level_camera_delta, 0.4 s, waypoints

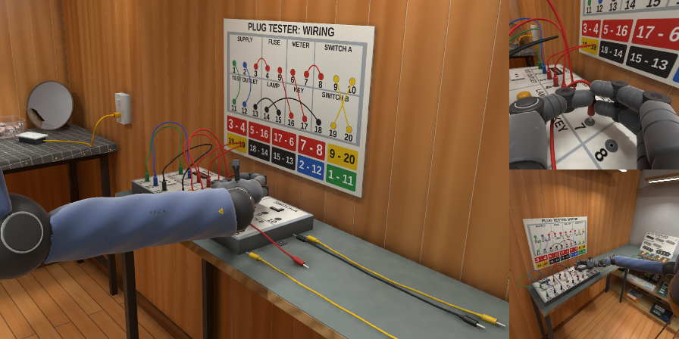R -29 449 1321, 2 11 99, 100 -4 -1, 0, tips 0 -12 159, 15 4 160, -15 11 161. Base. Camera 546, 0 30 95, 100 -1 0

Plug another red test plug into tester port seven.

R499505502502500499500t500503499i500499499m500496498 B500500500
